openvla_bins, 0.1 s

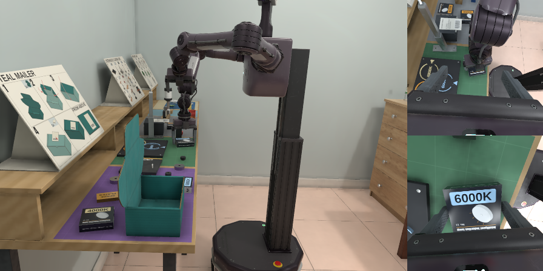R -103 30 1649, -3 96 28, 96 -5 27, 98. L -108 -213 1465, -3 53 85, 100 3 2, 102. Base. Camera 504, 3 -96 -28

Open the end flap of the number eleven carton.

128 128 128 128 128 128 218 128 128 128 128 128 128 236 128 128 128
